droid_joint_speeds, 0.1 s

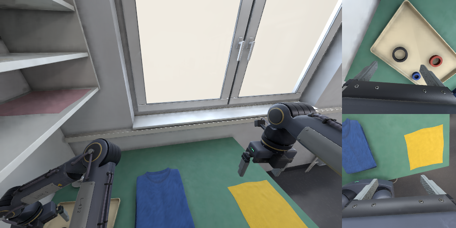R joints 0 -8 3 95 -20 94 2, 324 -305 392, 0 0 -100, 0 -100 0, 110. L joints -7 61 -99 111 65 68 -68, 271 503 108, 0 0 -100, 62 -78 0, 110. Torso joints 530. Base. Camera 63 -1 770, 87 -1 -49, -1 -100 0

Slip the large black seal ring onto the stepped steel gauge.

[-0.01, 0.01, 0.01, -0.05, 0.00, 0.04, 0.00, 0.00, 0.22, 0.21, 0.35, 0.02, 0.36, -0.21, -0.14, 0.36, -0.014, 0.000, 0.000, 0.00]
